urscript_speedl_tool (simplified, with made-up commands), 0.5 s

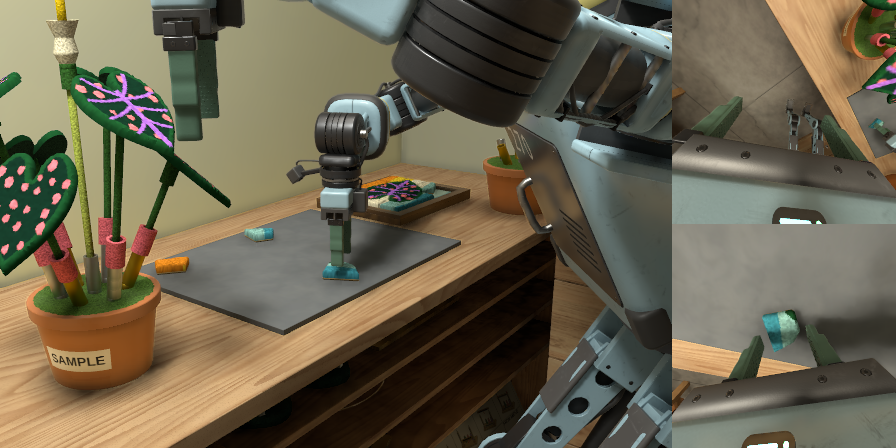R 2 418 1202, -1 100 -1, 19 1 98, 60. L -126 97 664, 0 100 1, -4 -1 100, 110. Base. Camera 470, 0 29 96, 100 2 0

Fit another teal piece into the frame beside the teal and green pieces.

right: speedl(in_tool([0.000, 0.001, 0.044, 0.00, 0.00, 0.00]), a=5)
right: rq_move(116)
left: speedl(in_tool([0.000, 0.000, 0.000, 0.00, 0.00, 0.00]), a=5)
left: rq_move(0)
set_base([0.000, 0.000, 0.000])
